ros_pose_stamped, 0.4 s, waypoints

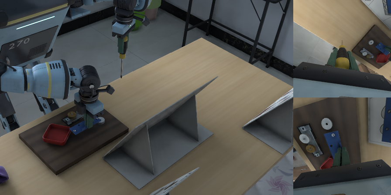R 561 -49 859, 0 -1 -100, 100 0 0, 2. L 436 223 1023, 1 0 -100, 37 -93 1, 29. Base. Camera 1439 -730 1895, -52 58 -63, 70 71 8
right_pose: {position: {x: 0.5607, y: -0.0495, z: 0.8591}, orientation: {x: 0.707, y: 0.707, z: -0.004, w: 0.002}}
right_gripper: {position: 0.0021}
left_pose: {position: {x: 0.4359, y: 0.2226, z: 1.0228}, orientation: {x: 0.982, y: 0.190, z: 0.003, w: 0.002}}
left_gripper: {position: 0.0290}
base: {forward: 0.0000, left: 0.0000, turn_left: 0.000}

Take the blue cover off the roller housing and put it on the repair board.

right_pose: {position: {x: 0.5780, y: -0.0556, z: 0.8309}, orientation: {x: 0.707, y: 0.707, z: -0.003, w: 0.004}}
right_gripper: {position: 0.0000}
left_pose: {position: {x: 0.4365, y: 0.2219, z: 1.0227}, orientation: {x: 0.982, y: 0.190, z: 0.002, w: 0.003}}
left_gripper: {position: 0.0000}
base: {forward: 0.0002, left: -0.0004, turn_left: 0.000}
